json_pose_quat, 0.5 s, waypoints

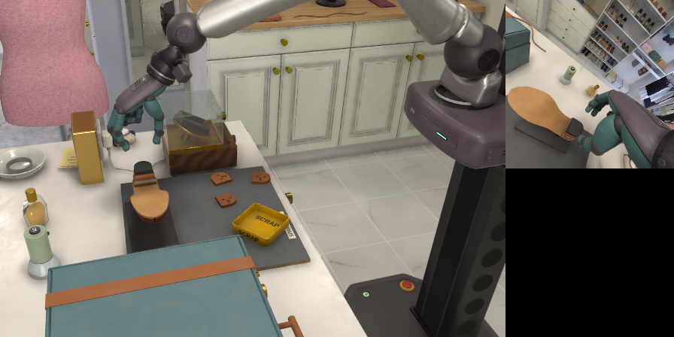R 767 -52 201, -3 1 -100, 100 -1 -3, 46, tips 15 16 124, 24 77 125, 6 77 125, -10 40 67, -21 39 60. Camera 815 889 734, -25 -80 -54, -96 28 2
{"arm": {"position": [0.767, -0.052, 0.201], "rotation": [0.013, -0.709, -0.705, 0.008], "gripper": 0.046, "thumb": [0.015, 0.016, 0.124], "index": [0.024, 0.077, 0.125], "middle": [0.006, 0.077, 0.125], "ring": [-0.010, 0.040, 0.067], "little": [-0.021, 0.039, 0.060]}}

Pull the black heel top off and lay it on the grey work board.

{"arm": {"position": [0.767, -0.049, 0.135], "rotation": [-0.014, -0.705, -0.709, -0.016], "gripper": 0.047, "index": [0.024, 0.078, 0.125]}}
